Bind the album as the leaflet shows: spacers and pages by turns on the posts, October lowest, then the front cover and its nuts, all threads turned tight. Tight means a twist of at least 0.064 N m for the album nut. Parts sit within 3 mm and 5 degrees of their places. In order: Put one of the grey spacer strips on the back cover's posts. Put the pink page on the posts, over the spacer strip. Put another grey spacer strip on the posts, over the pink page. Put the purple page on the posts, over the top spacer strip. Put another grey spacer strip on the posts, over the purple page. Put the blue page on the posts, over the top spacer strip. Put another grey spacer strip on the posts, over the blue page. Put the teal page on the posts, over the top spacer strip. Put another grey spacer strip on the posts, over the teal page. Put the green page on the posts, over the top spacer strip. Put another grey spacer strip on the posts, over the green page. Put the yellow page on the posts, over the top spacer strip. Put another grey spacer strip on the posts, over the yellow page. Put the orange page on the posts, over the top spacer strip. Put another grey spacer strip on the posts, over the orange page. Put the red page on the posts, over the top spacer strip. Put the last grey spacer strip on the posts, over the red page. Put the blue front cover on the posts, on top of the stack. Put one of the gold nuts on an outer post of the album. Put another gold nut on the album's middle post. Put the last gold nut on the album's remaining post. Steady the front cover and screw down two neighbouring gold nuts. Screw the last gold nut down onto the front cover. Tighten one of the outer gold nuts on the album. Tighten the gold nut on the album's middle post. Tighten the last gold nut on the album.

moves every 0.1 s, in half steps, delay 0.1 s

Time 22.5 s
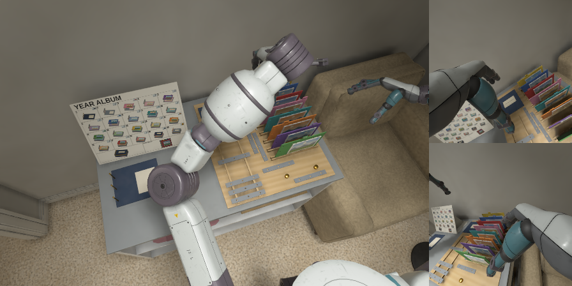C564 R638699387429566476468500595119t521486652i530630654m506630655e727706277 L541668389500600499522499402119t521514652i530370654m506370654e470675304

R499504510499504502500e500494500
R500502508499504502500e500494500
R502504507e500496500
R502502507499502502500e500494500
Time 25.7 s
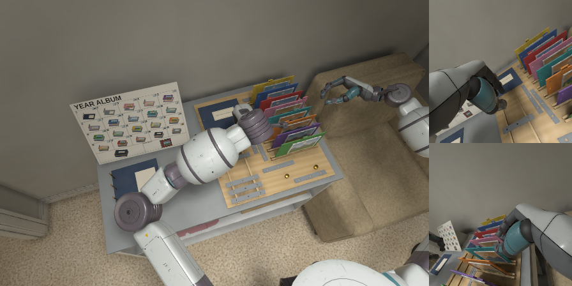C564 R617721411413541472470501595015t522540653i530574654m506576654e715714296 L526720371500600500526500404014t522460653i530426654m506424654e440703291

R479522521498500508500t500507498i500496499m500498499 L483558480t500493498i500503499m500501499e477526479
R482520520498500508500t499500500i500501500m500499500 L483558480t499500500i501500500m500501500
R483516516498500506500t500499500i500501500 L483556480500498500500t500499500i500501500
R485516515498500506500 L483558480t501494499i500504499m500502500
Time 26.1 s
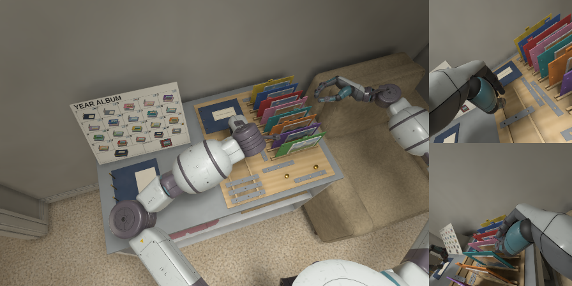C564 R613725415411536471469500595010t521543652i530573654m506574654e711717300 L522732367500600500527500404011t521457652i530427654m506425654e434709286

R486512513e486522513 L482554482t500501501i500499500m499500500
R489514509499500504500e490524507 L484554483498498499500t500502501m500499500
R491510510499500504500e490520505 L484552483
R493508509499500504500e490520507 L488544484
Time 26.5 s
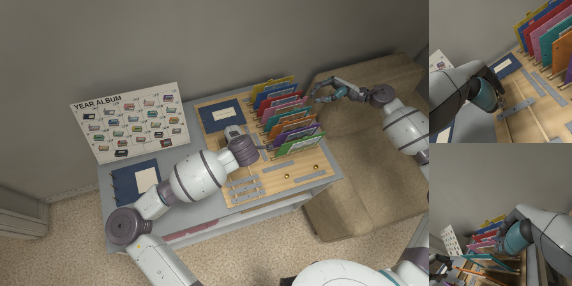C564 R610728418410533471469500595013t522541653i530574654m506574654e708722303 L518744363500600500529500404011t521458653i530426654m506425654e430717281

R495506505e493516504 L487538488500498500500
R495506505e493516504 L491532489
R496502505499500502500e493516504 L492528491
R497506503e493516502 L494522492
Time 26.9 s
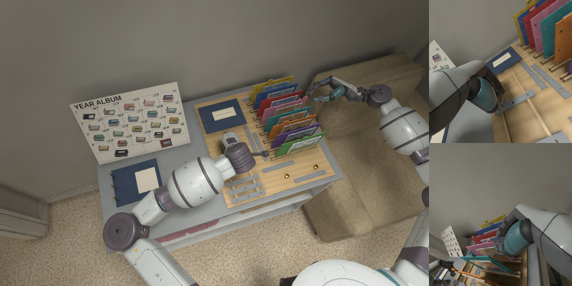C564 R609729419410531470469500595013t522541653i530574654m506574654e706725304 L516752360500600500530500405012t521458653i530426654m506425654e427721277

Re496512501 L495516495
L497508497
L497508497
hold
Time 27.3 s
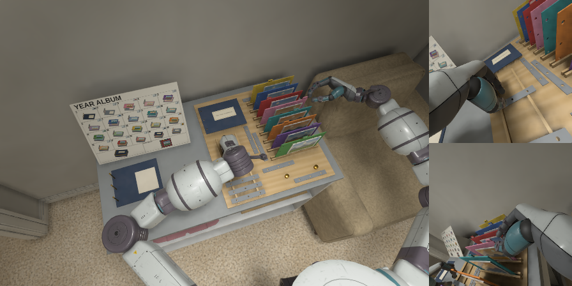C564 R608729420410531470469500595013t522541653i530574654m506574654e705728305 L515755359500600500530500405012t521458653i530426654m506425654e426722275

L500502500
hold
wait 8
R488506492502502501500 L499510496
R473512486502504501500 L500520494
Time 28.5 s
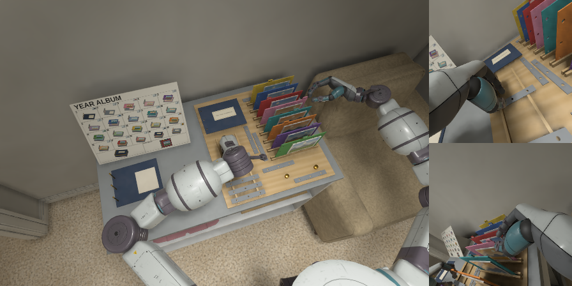C564 R608729420410531470469500595013t522541653i530574654m506574654e705728305 L515755359500600500530500405012t521458653i530426654m506425654e426723275

R465514484 L500524494
R466512488 L499522498
R471510492 L498518499
R479506494 L500514500e497500497
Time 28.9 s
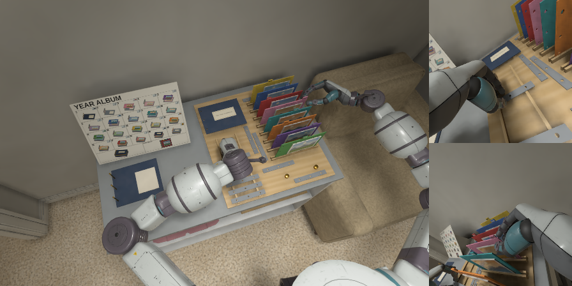C564 R602732417409531472471499596013t522541653i530574654m506574654e706729304 L515760358500600500530500405012t521458653i530426654m506425654e425725274

hold
R498500499
hold
hold
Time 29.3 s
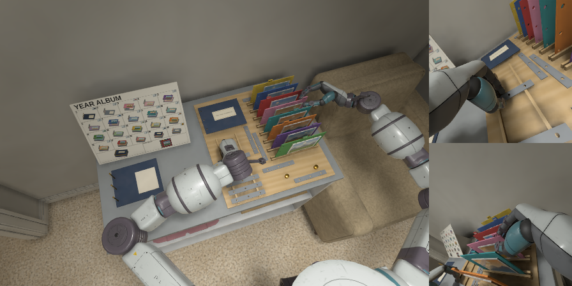C564 R599732416409531472470499596013t522541653i530574654m506574654e705730304 L515762358500600500530500405012t521458653i530426654m506425654e425725274

Li500501500m500501500
Li500504500m500504500
hold
Lt500499500i500505500m500504500
Li499500500m500499500
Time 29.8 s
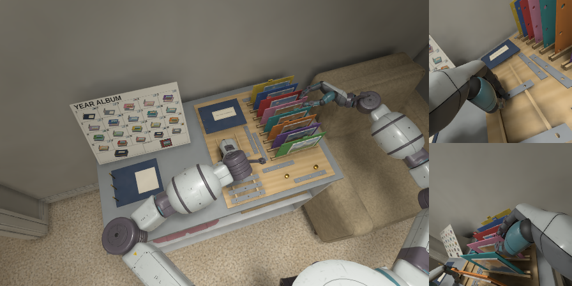C564 R599732416409531472470499596013t522541653i530574654m506574654e705730304 L515761358500600500530500405010t521459653i530429655m506428654e425725274

Lt500493498i500502499m500500499
Lm500500499
Lt501492498i500504499m500502500
Lt501494499i500504499m500502500
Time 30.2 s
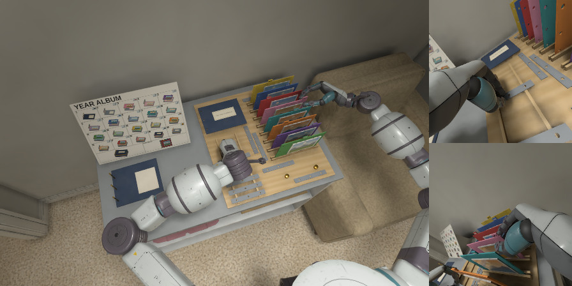C564 R599732416409531472471499596013t522541653i530574654m506574654e705730304 L515761358500600500530500405003t521453652i530431654m506429654e425725274

Lm500502500
Lt501495499i500503499m500503499
Ri500499500m500498500 Lt501494498
Rt500503500i500496500m500495500 Li500503499
Rm500495500 Lt501493498
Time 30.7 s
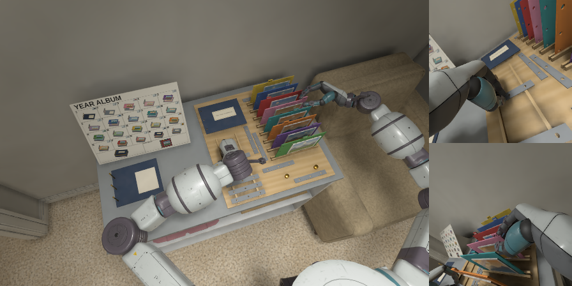C564 R599732416409531472471499596012t522541653i530574654m506573655e705730304 L515761358500600500530500405000t522452652i530433653m506429654e425725274

Ri500496500m500495500
Rt500503500i500496500m500495500
Ri500496500m500495500
Rt500503501i500495500
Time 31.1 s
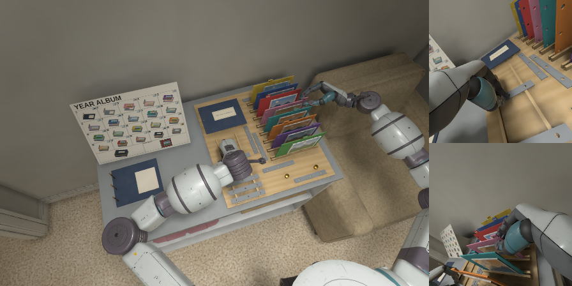C564 R599732416409531472471499596003t522545653i530568655m506567655e705730304 L515761358500600500530500405000t522451652i530433653m506429654e425725274

Rt500503499i500498499m500498499
Rt501512496i500494497m500496497
Rt502521491i500489494m500493495
Rt502522491i499488494m501492495
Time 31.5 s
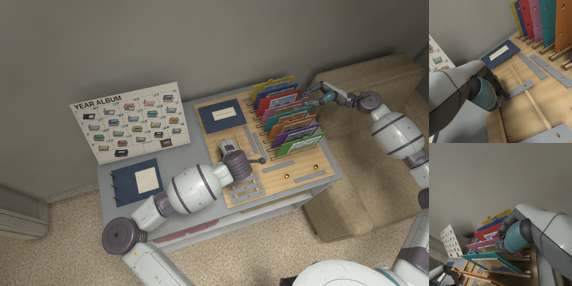C564 R599732416409531472470499596000t522547653i530565654m506566655e705730304 L515761358500600500530500405000t522451652i530433653m506429654e425725274

Ri499487495m501491496
hold
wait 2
R500482500 L492488500500502500500
R500458500498500499500 L480476496500508500500
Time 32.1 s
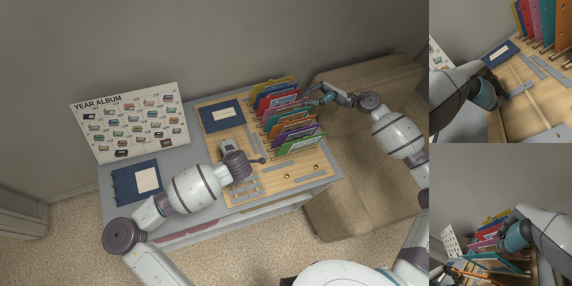C564 R599732416409531472471499596000t522547652i530565654m506566654e705730304 L515761358500600500530500405000t522451652i530433653m506429654e425725274

R498432499492500498500e503460505 L451474490500516500500
R498416499487500494500e499446512 L426482483500524500500
R498400499483502493500e496440513 L404484479500532500500
R498394501479502492500e488438520 L396482477501536498500
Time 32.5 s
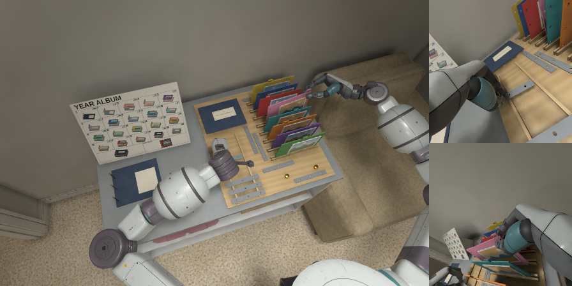C564 R599717416410531470471506595000t522547652i530565654m506565654e705723305 L503757356500600500516500401000t522451652i530433653m506429654e418723265

R499392502478502490500e484434520 L395482476501536498500
R498392501478502490500e479434521 L395484476501536498500
R494392500477502491500e471434527 L392484477500536500500
R485398496476500489500e465436527 L392484477500536500500
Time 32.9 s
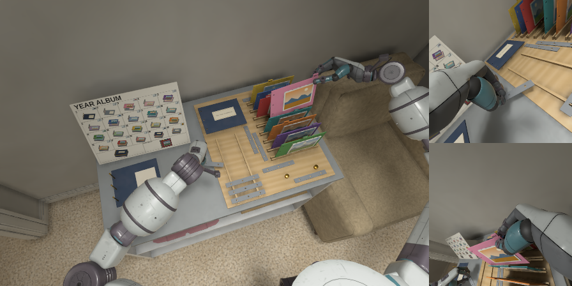C564 R599695416411532467474524594000t522548652i530565654m506565654e702709309 L481753351500600500490500401000t522451652i530433653m506429654e406719241

R456424485472502488500e463442527 L394484478500536500500
R426460475470502487500e464452523 L394486478499536498500
R407500467474502488500e469468520 L392484477499536498500
R406524467476502489500e472482519 L394484478500536500500
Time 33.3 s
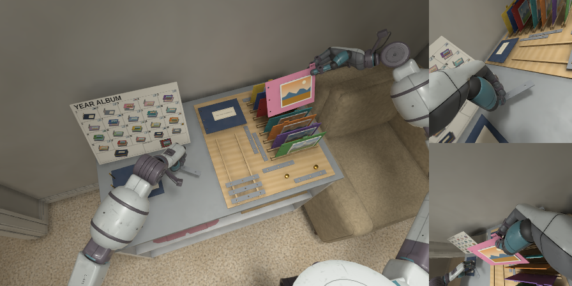C564 R588681412413532462478544587000t522548652i530565654m506565654e695697315 L458749346500600500463500407000t522451652i530433653m506429654e400716223

R406538465477502491500e471488521 L396484479500536500500
R406538465479502492500 L396484479498536499500
R404538464479500492500 L394482478498534501500
R404538464477500491500e457490527 L395486476498534501500
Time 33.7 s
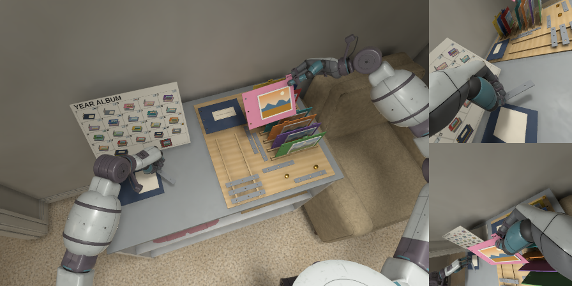C564 R568689404415531458483559579000t522547652i530565654m506565654e689694319 L436745341501600501440501420000t522451652i530433654m506429654e398714215

R404538464477502491500e457488525 L396486479498536501500
R407536463480502490500e453488526 L396486479498536501500e502500521
R407538463478502490500e449492527 L398486477498538501500e504496530
R406534465477502491500e444490528 L398486477498538501500e506492537
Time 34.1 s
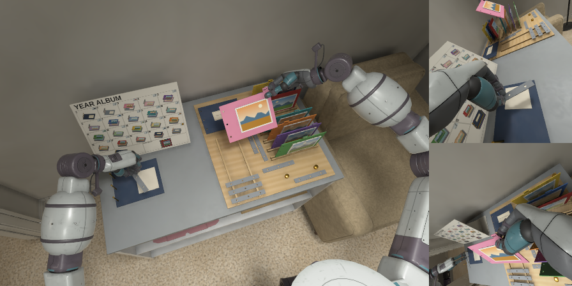C564 R548697396416530454488572568000t522547652i530565654m506565654e679692325 L413742336501600501421502438000t522451652i530433654m506429654e398715215

R406540465477502491500e440494529 L404496479498536501500
R404540464479502492500e438492526 L417502485498532501500
R405540462479502492500e434494527 L443516490495526503500
R407536463479502492500e430496526 L468522495497520503500
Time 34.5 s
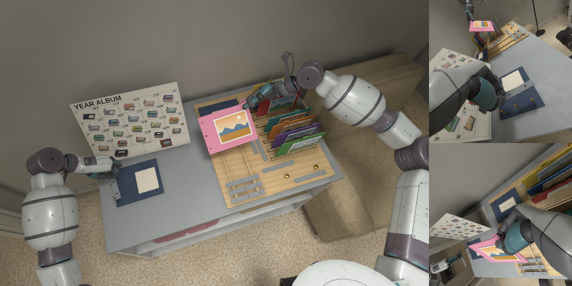C564 R527705389417528451494583556000t522547652i530565654m506565654e667690331 L394741332502600502408503460000t522451652i530433654m506429654e400714222

R409538463477502491500e426504527 L488526497497514503500
R406536465477502491500e423502524 L498520499497510503500
R406542465478502490500e417502522 L502516501
R404536464479502492500e415504519
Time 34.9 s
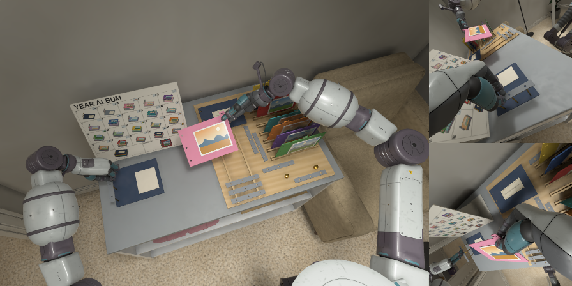C564 R508714381419525448501591541000t522547652i530565654m506565654e651691336 L392746331501600501405501469000t522451652i530433654m506429654e401715227

R407538463479502492500e414508517
R407540461477502491500e413514515
R407538463477502491500e407512511
R406540465479502492500e409518507
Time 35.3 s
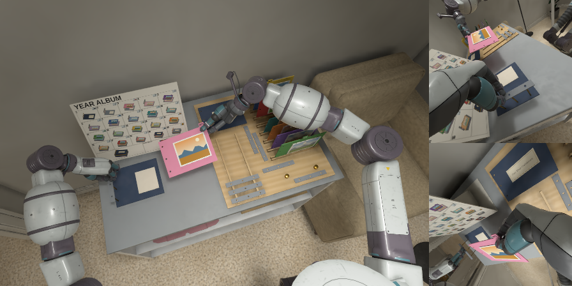C564 R487722373419521445508596526000t522547652i530565654m506565654e632692340 L392746331501600500405501469000t522451652i530433654m506429654e401715227

R408534465479502492500e408518503
R416536466481502493500e410520501
R431528472485502494500e430516497
R448522479488502497500e445512497
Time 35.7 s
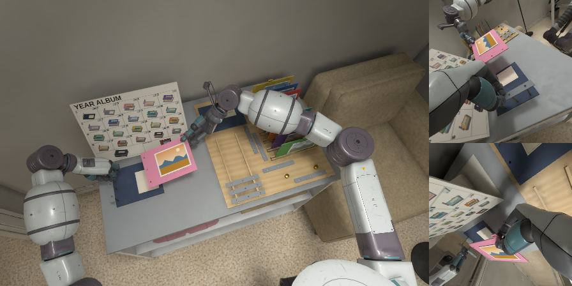C564 R468729366420518443514598512000t522547652i530565654m506565654e613696341 L392746331501600500405501469000t522451652i530433654m506429654e401715227

R465514486490502497500
R477510491494502498500
R491506495
hold
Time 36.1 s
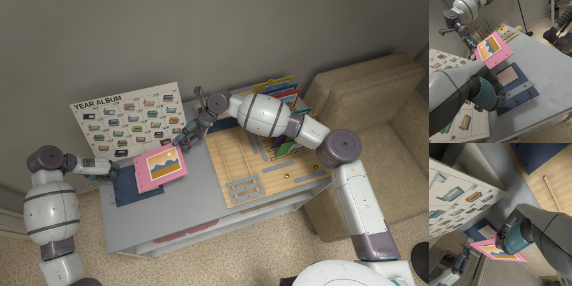C564 R461732363420517442516599506000t522547652i530565654m506565654e604698340 L392746331501600500405501469000t522451652i530433654m506429654e401715227

R500498500
hold
R500500500498500499500
L498502499501498498500
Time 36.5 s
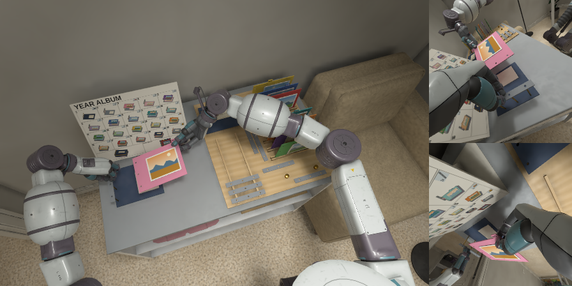C564 R461732363420517443516599506000t522547652i530565654m506565654e603698340 L392746331501600500405501469000t522451652i530433654m506429654e401715227

L498504499
L498506499499498496500
L500506500
L500506500
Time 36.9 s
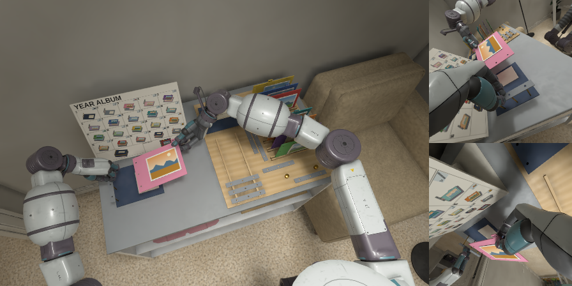C564 R461732363420516442516599506000t522547652i530565654m506565654e603698340 L392747331503600500405503468000t522451652i530433654m506429654e401715227

L500504500
L498504499
L500504500
L500504500
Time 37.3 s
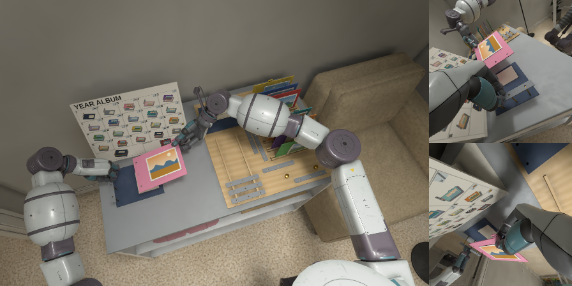C564 R461732363420516443516599506000t522547652i530565654m506565654e603698340 L391748331503600500405503468000t522451652i530433654m506429654e401716227

L500504500
hold
hold
hold
L500516500
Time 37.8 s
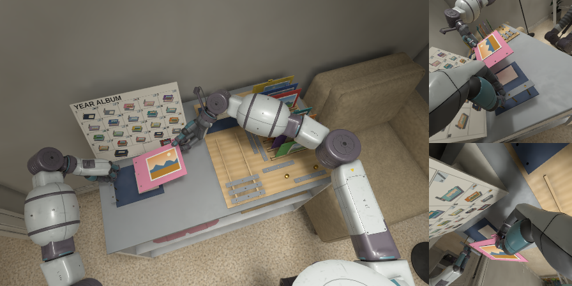C564 R461732363420516443516599506000t522547652i530565654m506565654e603698340 L391748331503600500405503468000t522451652i530433654m506429654e401716227

L500532500
L500542500
L500544500
L500542500
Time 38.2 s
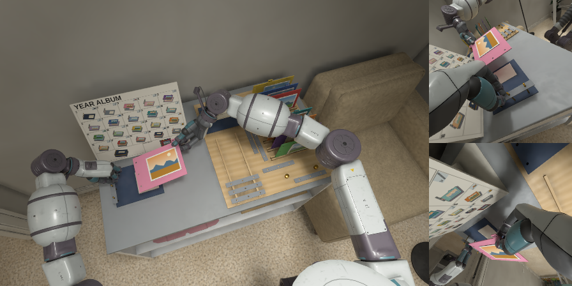C564 R461732363420516443516599506000t522547652i530565654m506565654e603698340 L392754331503600500405503468000t522451652i530433654m506429654e401718226

L500538500
L500530500
L500522500
hold
